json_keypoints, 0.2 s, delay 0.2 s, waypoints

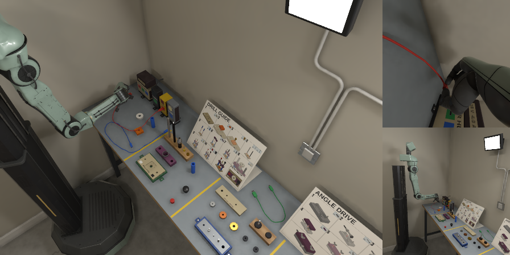R 432 438 62, 51 41 -76, -54 84 9, 5, tips 22 38 128, 24 70 131, 8 54 75, -14 52 66. Base. Camera 510 -985 1379, 15 62 -77, 97 -23 0
{"arm": {"points": [371.5, 389.1, 153.1, 439.1, 427.9, 61.1, 425.6, 448.6, 63.3], "thumb": [21.8, 38.0, 128.5], "index": [24.5, 69.8, 130.9], "middle": [8.4, 54.0, 74.7], "ring": [-13.5, 52.2, 66.4]}, "base": [0.0, 0.0, 0.000]}

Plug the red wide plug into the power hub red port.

{"arm": {"points": [387.8, 429.9, 183.9, 462.0, 464.6, 95.6, 452.4, 482.2, 96.7], "thumb": [23.0, 47.4, 124.5], "index": [26.3, 60.4, 125.7], "middle": [8.4, 53.9, 74.8], "ring": [-13.5, 51.6, 66.4]}}
